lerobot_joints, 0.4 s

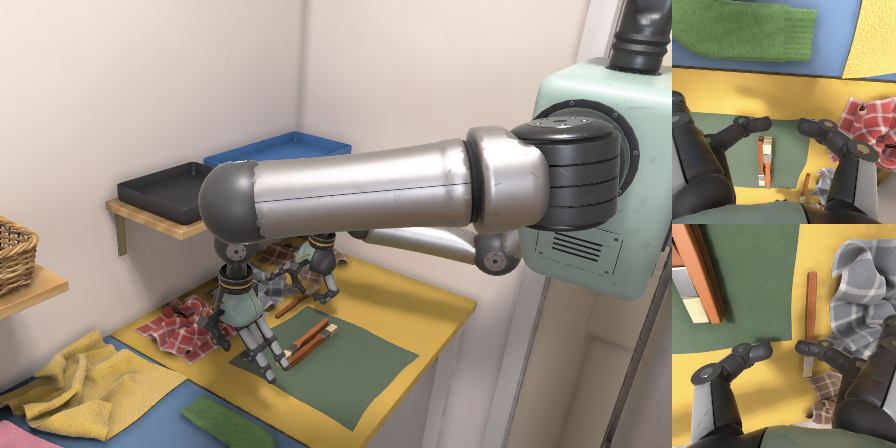R joints 21 -4 -16 77 4 -90 10, 607 -111 845, 14 0 -99, 99 4 14, 23, tips 0 -21 129, 23 103 129, 0 20 131, -23 102 129. L joints 78 31 -103 80 -69 -7 -41, 559 198 884, 0 -1 -100, 100 0 0, 26, tips 0 23 129, 23 -103 129, 0 -20 130, -23 -100 131. Torso joints 857. Base. Camera -24 854 1549, 47 -79 -41, -84 -54 8
{"right_j1.pos": 21.1, "right_j2.pos": -3.7, "right_j3.pos": -15.5, "right_j4.pos": 76.6, "right_j5.pos": 4.0, "right_j6.pos": -89.8, "right_j7.pos": 9.6, "right_grip.pos": 18, "right_thumb_x.pos": 0.0, "right_thumb_y.pos": -21.4, "right_thumb_z.pos": 129.0, "right_index_x.pos": 23.0, "right_index_y.pos": 102.6, "right_index_z.pos": 128.9, "right_middle_x.pos": 0.0, "right_middle_y.pos": 19.5, "right_middle_z.pos": 130.7, "right_ring_x.pos": -23.0, "right_ring_y.pos": 102.3, "right_ring_z.pos": 129.0, "left_j1.pos": 77.7, "left_j2.pos": 31.3, "left_j3.pos": -102.7, "left_j4.pos": 80.2, "left_j5.pos": -68.9, "left_j6.pos": -7.3, "left_j7.pos": -41.3, "left_grip.pos": 20, "left_thumb_x.pos": 0.0, "left_thumb_y.pos": 23.1, "left_thumb_z.pos": 128.7, "left_index_x.pos": 23.0, "left_index_y.pos": -102.8, "left_index_z.pos": 128.9, "left_middle_x.pos": 0.0, "left_middle_y.pos": -20.4, "left_middle_z.pos": 130.3, "left_ring_x.pos": -23.0, "left_ring_y.pos": -100.2, "left_ring_z.pos": 131.3, "t1.pos": 856.6, "forward.pos": 0.0, "left.pos": 0.0, "turn_left.pos": 0.0}

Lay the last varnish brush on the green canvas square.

{"right_j1.pos": 26.8, "right_j2.pos": -3.7, "right_j3.pos": -11.2, "right_j4.pos": 66.5, "right_j5.pos": 2.1, "right_j6.pos": -84.9, "right_j7.pos": 6.9, "right_grip.pos": 19, "right_thumb_x.pos": 0.0, "right_thumb_y.pos": -20.9, "right_thumb_z.pos": 129.1, "right_index_x.pos": 23.0, "right_index_y.pos": 102.6, "right_index_z.pos": 128.8, "right_middle_x.pos": 0.0, "right_middle_y.pos": 19.4, "right_middle_z.pos": 130.6, "right_ring_x.pos": -23.0, "right_ring_y.pos": 102.2, "right_ring_z.pos": 129.0, "left_j1.pos": 77.7, "left_j2.pos": 31.3, "left_j3.pos": -102.7, "left_j4.pos": 80.3, "left_j5.pos": -68.9, "left_j6.pos": -7.3, "left_j7.pos": -41.3, "left_grip.pos": 21, "left_thumb_x.pos": 0.0, "left_thumb_y.pos": 23.0, "left_thumb_z.pos": 128.7, "left_index_x.pos": 23.0, "left_index_y.pos": -102.7, "left_index_z.pos": 129.0, "left_middle_x.pos": 0.0, "left_middle_y.pos": -20.7, "left_middle_z.pos": 130.4, "left_ring_x.pos": -23.0, "left_ring_y.pos": -103.1, "left_ring_z.pos": 128.6, "t1.pos": 856.6, "forward.pos": 0.1, "left.pos": 0.1, "turn_left.pos": 0.0}
